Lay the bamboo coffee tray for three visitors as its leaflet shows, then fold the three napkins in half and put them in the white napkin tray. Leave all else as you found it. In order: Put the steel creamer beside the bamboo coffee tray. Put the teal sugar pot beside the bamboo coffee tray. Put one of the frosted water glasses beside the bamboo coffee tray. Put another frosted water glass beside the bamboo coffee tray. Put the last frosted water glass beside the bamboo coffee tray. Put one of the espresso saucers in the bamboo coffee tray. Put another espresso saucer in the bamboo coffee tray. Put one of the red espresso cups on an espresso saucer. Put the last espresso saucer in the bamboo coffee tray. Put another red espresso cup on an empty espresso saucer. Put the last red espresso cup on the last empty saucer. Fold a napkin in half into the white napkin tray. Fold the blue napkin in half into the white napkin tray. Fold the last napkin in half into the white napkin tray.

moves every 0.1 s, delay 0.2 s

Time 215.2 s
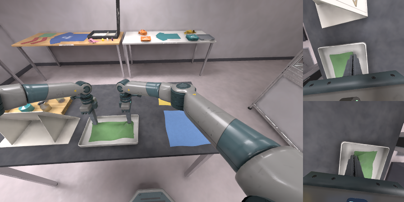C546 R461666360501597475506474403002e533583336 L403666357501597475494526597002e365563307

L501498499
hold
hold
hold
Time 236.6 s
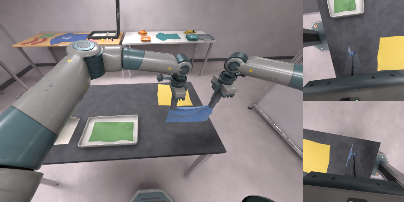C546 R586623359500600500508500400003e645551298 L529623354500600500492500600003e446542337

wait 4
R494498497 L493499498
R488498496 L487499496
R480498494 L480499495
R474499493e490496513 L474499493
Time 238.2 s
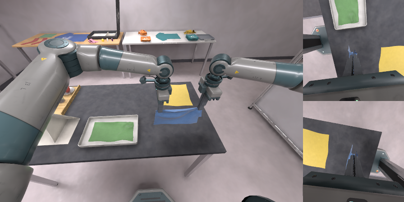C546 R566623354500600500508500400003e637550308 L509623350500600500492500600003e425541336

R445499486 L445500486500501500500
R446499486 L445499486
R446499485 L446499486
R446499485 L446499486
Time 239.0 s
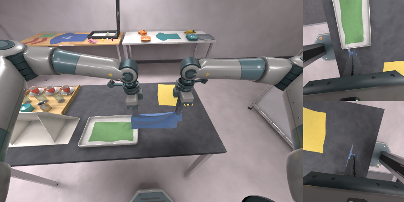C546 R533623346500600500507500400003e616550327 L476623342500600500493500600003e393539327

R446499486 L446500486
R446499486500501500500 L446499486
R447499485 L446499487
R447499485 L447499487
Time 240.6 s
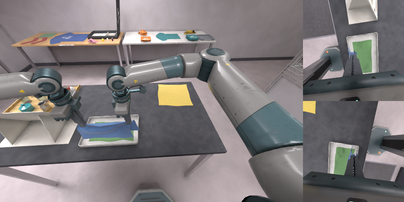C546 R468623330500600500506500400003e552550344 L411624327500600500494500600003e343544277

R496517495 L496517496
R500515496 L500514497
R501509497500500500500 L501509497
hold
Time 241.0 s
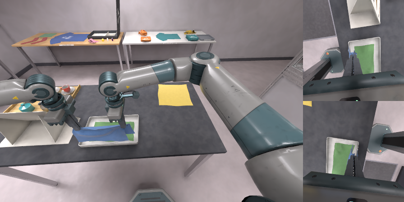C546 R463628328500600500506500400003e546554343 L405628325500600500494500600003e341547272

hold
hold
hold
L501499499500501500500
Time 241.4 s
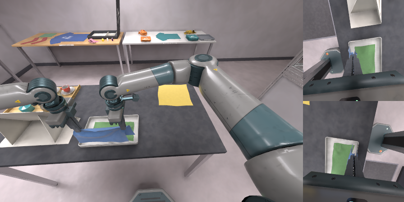C546 R462631328500600500506500400003e546555343 L405631324500600500494500600003e340549272

hold
hold
hold
hold
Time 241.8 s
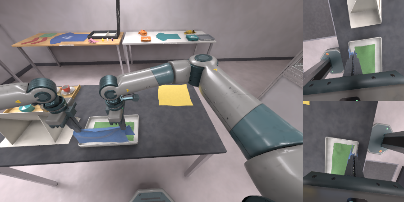C546 R462631328500600500506500400003e546555343 L405631324500600500494500600003e340549272

hold
R502500499 L503499499
R503500499 L504499499
hold
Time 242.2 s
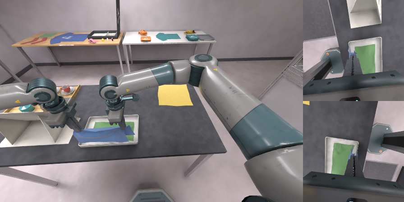C546 R462631328500600500506500400003e546555343 L405631324500600500495500600003e340549272

R503499499
hold
hold
hold
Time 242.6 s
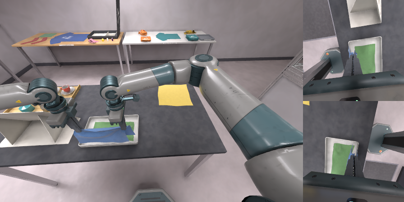C546 R463631328500600500506500400003e546555343 L406631324500600500495500600003e340549272

hold
R503494499 L503493499e500494501
R505489499 L504488499
R508482499 L508481500
R511478499 L511477500
R519477500 L519477500
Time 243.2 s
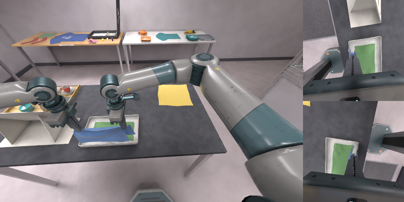C546 R464629328500600500506500400003e547554343 L406629324500600500495500600003e341547272

R528480500 L527479499
R538486500 L538486500
R546492500e543494501 L546492500
R551497500e547494499 L551496500
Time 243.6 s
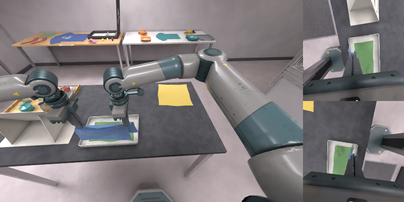C546 R469623328500600500506500400003e552550344 L412623325500600500495500600003e343544276

R554499500e551497497 L554499500e531492548
R555500499e552499495 L555500499e534494548
R555499499 L555499499e537493548
R555500499 L556500499e539494547
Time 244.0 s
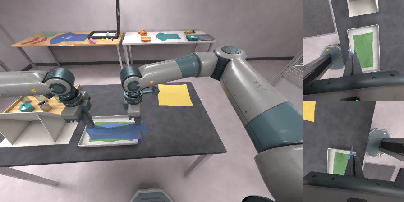C546 R484622328499600500506500400003e566549343 L427622325499600500495500600003e350542289

R555501500 L556500499e542497546
R556500500 L556500500e543497544
R556500500 L556499500e545496542
R556500499 L555500500e548497540
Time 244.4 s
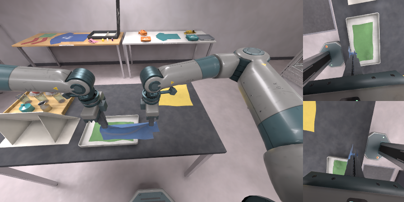C546 R501622328499600500506500400003e583549341 L444622325499600500495500600003e361540303

R555500499 L555500499e550498538
R555500499 L555500499e550498535
R555500499 L555500499
R555500500 L555500500
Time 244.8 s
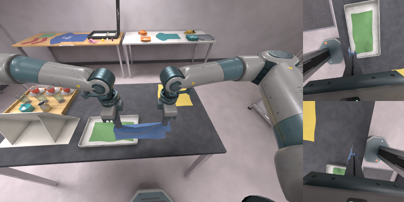C546 R518623329499600500506500400003e600549335 L460623325500600500495500600003e376538316

R555500500 L555500499
R554500500 L554500499
R553500499e549502463 L554500499
R551501499e546501462 L551501500
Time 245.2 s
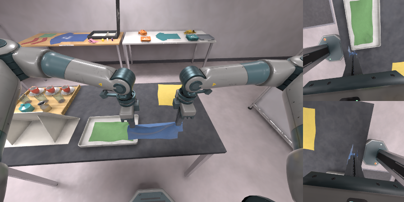C546 R534623329499600500506500400003e617549326 L477622326499600500495500600003e393538326

R547504499500500499500e541501464 L547504500
R539510499 L539510499
R529516498 L529516498
R517520498 L517520498
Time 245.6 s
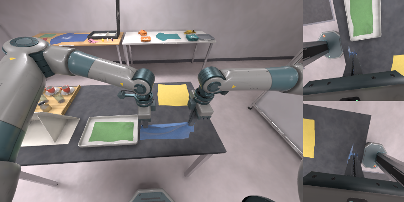C546 R550624329499600500506500400003e632550314 L493623326499600500495500600003e409539333

R508521497 L508522497
R502518498 L502519498
R500515498 L500515497
hold
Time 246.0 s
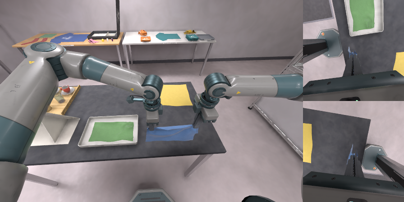C546 R556630329500600500506500400003e637553308 L499630326500600500495500600003e417543335

hold
L499501498
L499500499
hold
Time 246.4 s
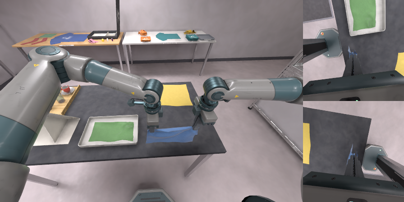C546 R556633329500600500506500400003e638556308 L499633325500600500495500600003e417546336

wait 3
R498499498 L498499499
R497499498 L497499499
Le497498500
hold
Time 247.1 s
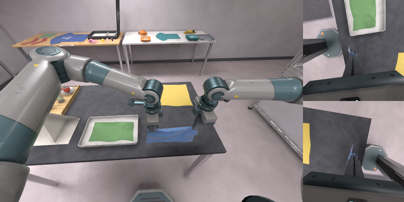C546 R556633329500600500506500400003e638556308 L499633325500600500495500600003e417546336

hold
hold
hold
hold
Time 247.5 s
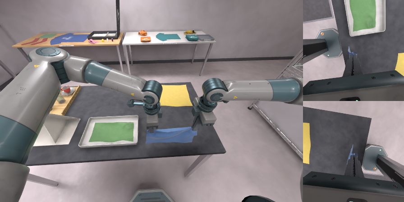C546 R556634328500600500506500400003e637557309 L499634325500600500495500600003e417547336

R499499499
hold
hold
hold
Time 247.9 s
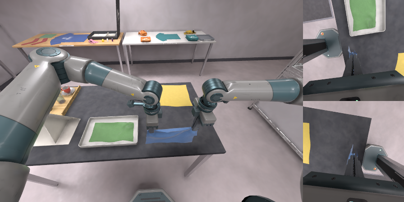C546 R556635328500600500506500400003e637557309 L499634325500600500495500600003e417547336

hold
R499502499 L499502499
R499505499 L499505499
R499508499 L499509499
R499511500 L499512499
R499514500 L499515499
R499516500 L499517499
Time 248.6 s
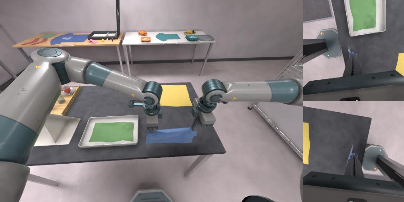C546 R556636328500600500506500400003e637557309 L499636325500600500495500600003e417548336

R499518501 L499519501
R499519502 L499519502
R499518505 L498518505
R498517509 L498517509
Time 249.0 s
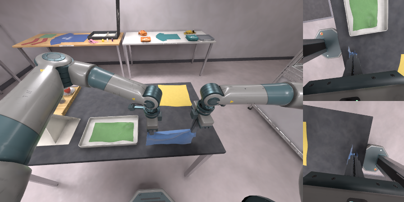C546 R556641329500600500506500400003e637560309 L499641326500600500495500600003e418551336

R498515512 L498515512
R498513514 L498513514
R498512515 L498512515
R498512516 L498512516
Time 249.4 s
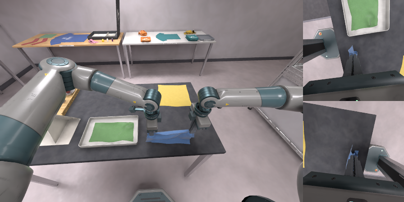C546 R556647331500600500506500400003e636563310 L498647328500600500495500600003e418555336

R498512516 L498512516
R498512516 L498512516
R498512515 L498513516
R498513515501500500500e494503506 L498513515
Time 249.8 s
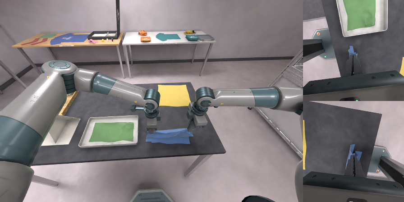C546 R555651337500600500506500400003e634566311 L498651333500600500495500600003e417558336

R499513514 L498514514
R499514514 L498514513
R499515513 L498515512
R498516512 L499516512
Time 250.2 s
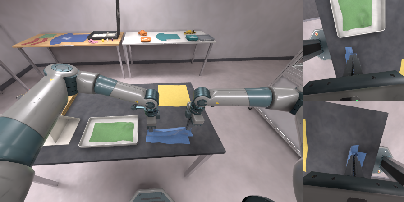C546 R555655341500600500506500400003e632567313 L498655338500600500495500600003e417561336

R498516511 L499517511
R498516510 L499517511
R499516510 L498516510e504508500
R499515509 L498515509501500500504
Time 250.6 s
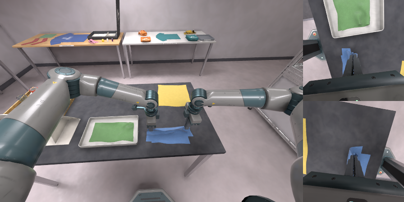C546 R555660346500600500506500400003e630569314 L498660342500600500495500600003e418564335

R499513509 L498514508
R498512507 L498512507
R499510506 L499510506
R499507504 L499507505
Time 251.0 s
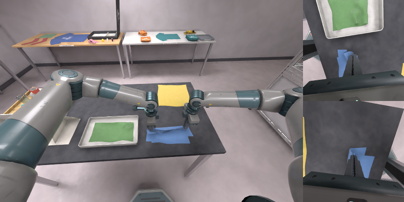C546 R555665349500600500506500400003e628572315 L497665346500600500495500600002e419566335

hold
R499501500
hold
hold
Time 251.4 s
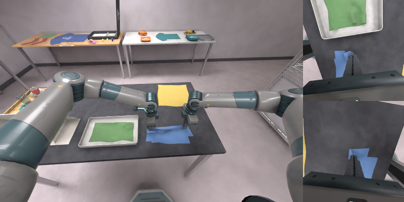C546 R555668351500600500506500400003e627573316 L497668348500600501495499600002e420568335

R499499499
hold
R499499499500500500527
hold
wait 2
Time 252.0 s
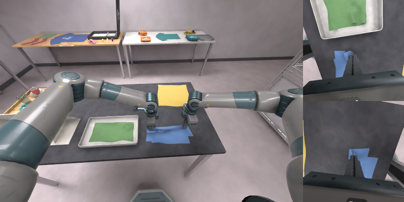C546 R554668351500600500506500400005e627573316 L497668348500600501495499600002e420568335

hold
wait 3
R500494499500500500528
R499489499
R499481498
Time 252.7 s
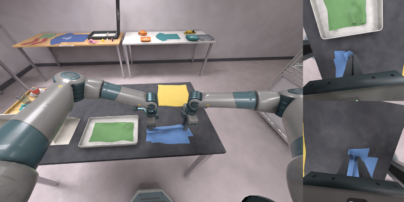C546 R554668351500600500506500400031e627573316 L497668348500600501495499600002e420568335

R499477496
R499478489502500500500
R498483481504500500500
R498490473505500500500e511496491
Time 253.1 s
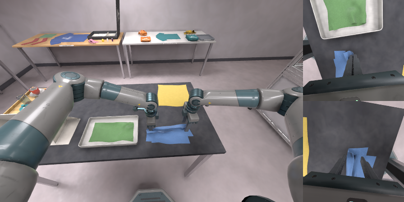C546 R554663350500600501506501400058e628571316 L497668348500600501495499600002e420568335

R498496469506500500500e509500491
R498502467506500500500
R497508469506500501500
R498514476
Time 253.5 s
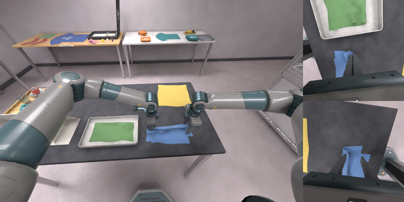C546 R554660343500600506506506400058e631570313 L497668348500600501495499600002e420568335

R499519485
R499518492501500500500
R499516497
hold
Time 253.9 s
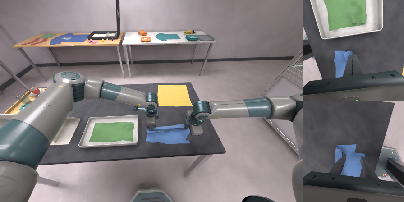C546 R554665336499599510506511401058e634573310 L497668348500600501495499600002e420569335

R499505499
hold
hold
hold
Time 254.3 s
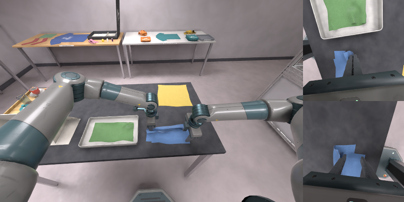C546 R554668336499599511506511401058e633576310 L497668348500600501495499600002e420569335

R499501499
R499503500
R499504500
R499504500
R499504500
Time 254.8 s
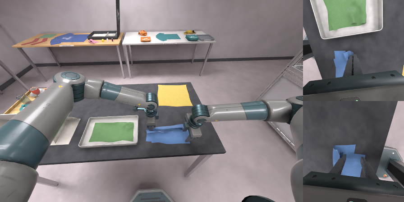C546 R554669336499599511506511401058e633576310 L497668348500600501495499600002e420569335

hold
R499502498
R499501497
R499501495
R499501493
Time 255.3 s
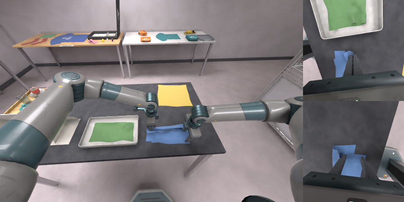C546 R554670336499599511506511401058e633577310 L497668348500600501495499600002e420569335

R500501490
R500501488
R500501486
R500501486
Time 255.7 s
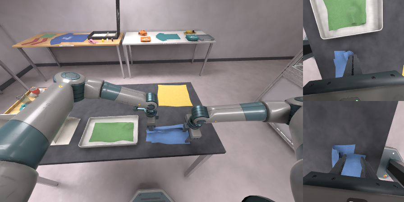C546 R554670335499599511506511401057e633577309 L497668348500600501495499600002e420569335

R500501485
R500501485
R500501485e501500499
R500501486
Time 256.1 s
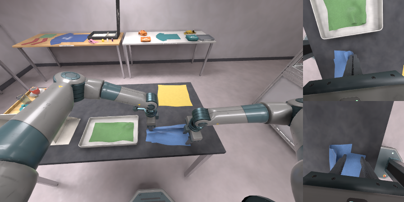C546 R554670332499599511506511401058e634578308 L497668348500600501495499600002e420569335

R500501487
R500501489
R500501490
R500501492
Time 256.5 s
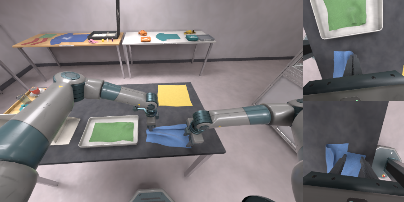C546 R554670328499599511506511401058e634578308 L497668348500600501495499600002e420568335

R500501493
hold
hold
hold
